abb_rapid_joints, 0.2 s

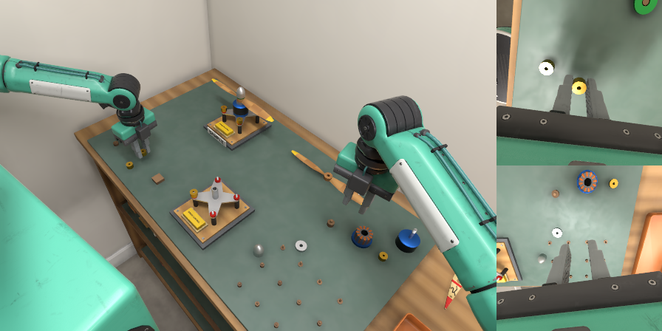R joints 83 48 -73 107 88 -102 59, 563 -237 216, -1 0 -100, -2 -100 0, 25. L joints 79 69 -97 115 79 -76 -43, 487 362 46, 0 0 -100, 100 -2 0, 19. Torso joints 679. Base. Camera 109 -305 769, 54 40 -74, 61 -79 1
T_ROB_R: MoveAbsJ [82.5,47.7,-73.2,106.7,88.4,-102.5,59.4], vmax, fine, tool0;
T_ROB_R: g_MoveTo 24.6;
T_ROB_L: MoveAbsJ [78.9,68.9,-96.5,115.4,79.0,-76.4,-43.1], vmax, fine, tool0;
T_ROB_L: g_MoveTo 18.6;
Set_torso [679.3];
Set_base [0.0,0.0,0.0];

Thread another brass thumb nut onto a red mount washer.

T_ROB_R: MoveAbsJ [82.4,47.8,-73.2,106.7,88.3,-102.4,59.4], vmax, fine, tool0;
T_ROB_L: MoveAbsJ [80.5,65.0,-95.3,117.4,79.9,-79.3,-16.7], vmax, fine, tool0;
T_ROB_L: g_MoveTo 0.0;
Set_torso [680.2];
Set_base [0.0,-0.1,0.0];
